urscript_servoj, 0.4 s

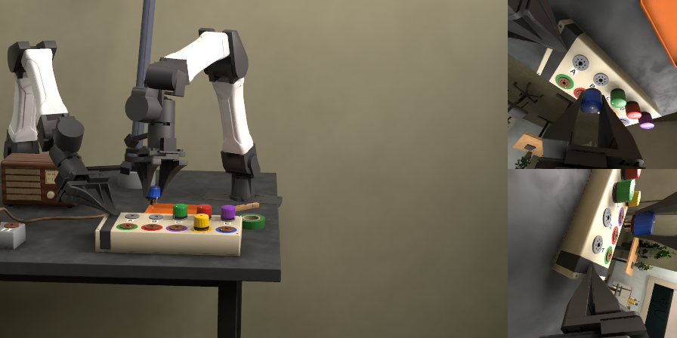R joints 39 24 115 -15 82 75, 428 77 59, 55 62 -56, 24 52 82, 0. L joints 19 18 86 62 98 55, 424 163 109, 27 6 -96, -59 80 -12, 30. Camera 2120 641 618, -96 -15 -25, -16 99 2
servoj([0.6731, 0.4177, 2.0054, -0.2551, 1.4307, 1.3096]) # right
rq_move(255) # right
servoj([0.3284, 0.3096, 1.5078, 1.0783, 1.7124, 0.9668]) # left
rq_move(152) # left

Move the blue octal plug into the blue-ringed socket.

servoj([0.3133, 0.3096, 1.4868, 1.1113, 1.7001, 0.9049]) # left
rq_move(168) # left
